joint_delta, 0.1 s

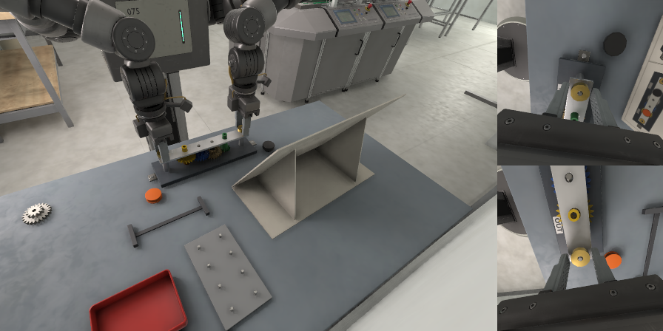R joints 119 15 -124 112 -56 17 -91, 479 -137 935, 0 0 -100, 100 9 0, 37. L joints 114 15 -116 110 -64 16 90, 481 118 936, 0 0 -100, 100 -6 0, 37. Torso joints 681. Base. Camera 1010 -214 1401, -57 40 -71, 52 85 6

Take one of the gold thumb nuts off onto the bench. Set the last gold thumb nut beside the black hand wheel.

R482513531499467493809500 L519492473505530505195500 B500500500
